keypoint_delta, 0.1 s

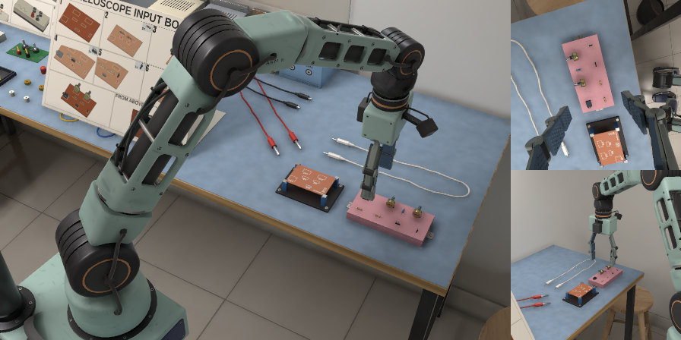R 233 858 880, 1 100 0, -48 0 -88, 86. Base. Camera 1752, 0 69 72, 100 1 0

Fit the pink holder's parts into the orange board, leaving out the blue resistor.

R481524501478500465516500535 B500500500
